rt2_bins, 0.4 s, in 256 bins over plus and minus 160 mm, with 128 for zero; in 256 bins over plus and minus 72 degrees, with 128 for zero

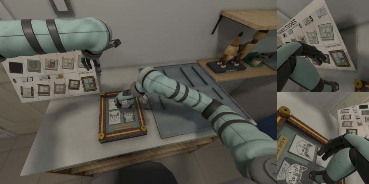R 412 -19 90, 1 2 -100, 34 94 2, 33, tips 12 17 104, 20 62 105, 5 62 105. L 540 90 215, 0 0 -100, -72 -69 0, 50, tips 13 -10 104, 20 -72 105, 5 -73 105. Base. Head -12 42. Camera 141 -17 512, 63 -15 -76, -20 -98 3

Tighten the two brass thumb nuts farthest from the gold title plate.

0 176 102 128 126 129 192 150 128 128 128 128 128 128 128 128 128 128 128 85 128 128 128 142 129 128 128 128 131 128 128 131 128 128 128 128 128 128
